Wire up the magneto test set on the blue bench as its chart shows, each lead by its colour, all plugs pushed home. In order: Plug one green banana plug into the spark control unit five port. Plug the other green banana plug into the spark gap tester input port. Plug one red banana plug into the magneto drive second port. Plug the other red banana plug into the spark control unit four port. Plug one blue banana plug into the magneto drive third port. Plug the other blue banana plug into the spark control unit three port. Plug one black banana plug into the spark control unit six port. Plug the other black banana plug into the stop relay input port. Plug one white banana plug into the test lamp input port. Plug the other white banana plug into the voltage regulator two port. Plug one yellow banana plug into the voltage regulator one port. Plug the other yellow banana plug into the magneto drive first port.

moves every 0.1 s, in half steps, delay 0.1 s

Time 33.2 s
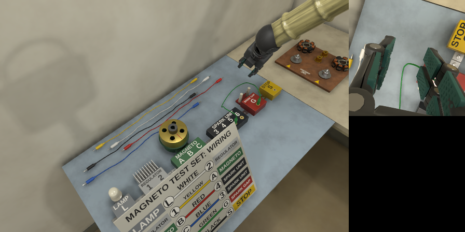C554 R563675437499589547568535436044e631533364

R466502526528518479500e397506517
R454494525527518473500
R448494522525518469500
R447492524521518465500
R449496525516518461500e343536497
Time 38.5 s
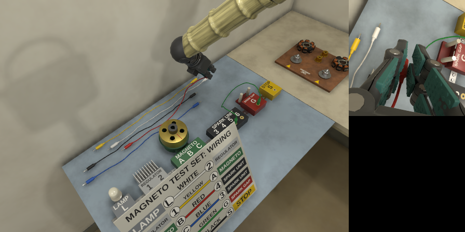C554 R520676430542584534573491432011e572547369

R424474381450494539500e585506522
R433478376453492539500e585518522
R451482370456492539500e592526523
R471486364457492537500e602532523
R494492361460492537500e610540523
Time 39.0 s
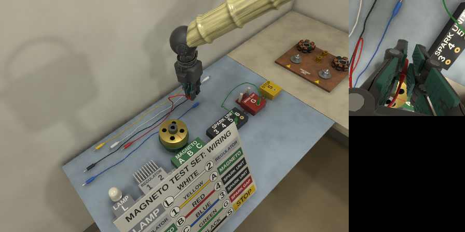C554 R503671398508600497581492442011e595548374

R510502361463492537500
R515520368466492532500
R516538379473492524500
R513550405483494515500
R509554432491498508500e510538510
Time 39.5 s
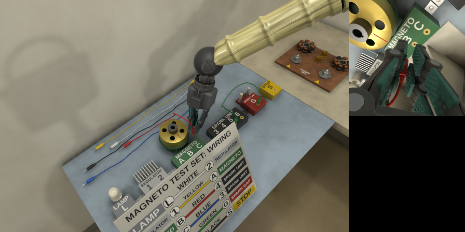C554 R505675364483594470586500449011e618558378

R506544458e498528509
R503532477e493516505
R502514488e496504502
Re497502500
hold
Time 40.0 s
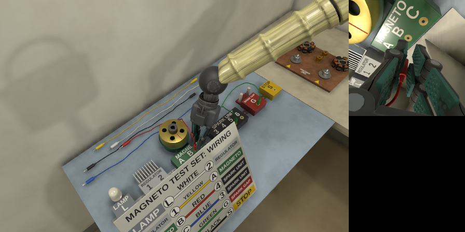C554 R506684356480592467586500450011e618564379

R500500500
hold
hold
hold
R500500500
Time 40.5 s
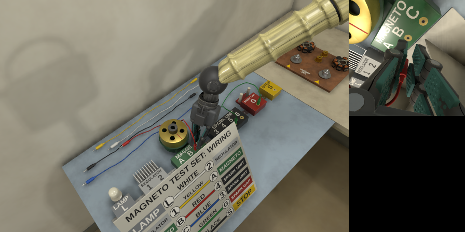C554 R506684356481593467586500450011e618564379

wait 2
R498500499
hold
R498508499
R497524497
R497536497
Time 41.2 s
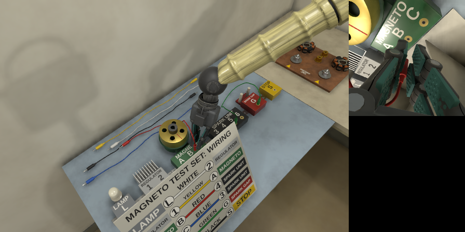C554 R506685356481593467586500450011e617564379

R497538497
R498532499
R500526500
R500522500
R500522497
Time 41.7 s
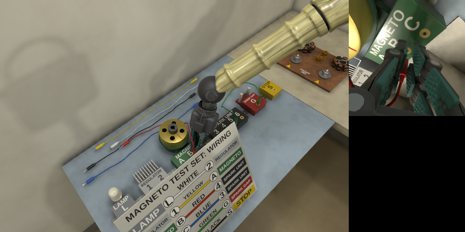C554 R505694356481593467586500450011e613568381

R500516497
hold
R500502500
R500502500500500500500
hold
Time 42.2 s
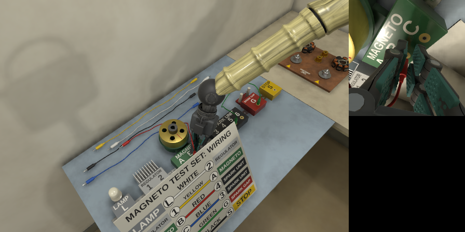C554 R506697356480592467586500450011e612569381

hold
R498508499
R498514499
R498520499
R500520500
